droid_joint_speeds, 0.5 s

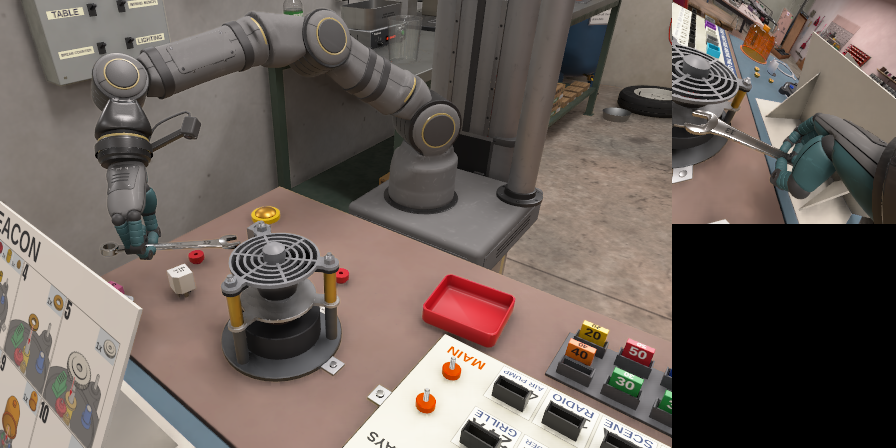R joints 35 47 33 56 15 64 -58, 612 -60 122, -5 15 -99, 76 64 6, 0, tips 12 28 90, 16 46 91, 5 27 69. Torso joints 488. Base. Camera 852 441 470, -65 -55 -52, -64 77 -2

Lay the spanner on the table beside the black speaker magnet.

[0.03, 0.14, -0.04, 0.21, 0.00, -0.39, -0.11, 1.00, 0.000, 0.000, 0.000, 0.000, 0.000, 0.000, 0.000, 0.000, 0.000, 0.000, 0.000, 0.000, 0.000]
